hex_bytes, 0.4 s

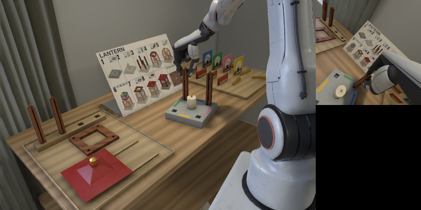R 95 416 1022, -2 100 1, -84 -2 55, 4, tips 21 49 176, 22 83 178, 10 64 89, -14 61 80, -31 59 73. Base. Camera 585, -3 49 87, 100 6 0

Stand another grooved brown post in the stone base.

800800800800800800F487DC6B586F7C994F878800800800800800800800800800800800800
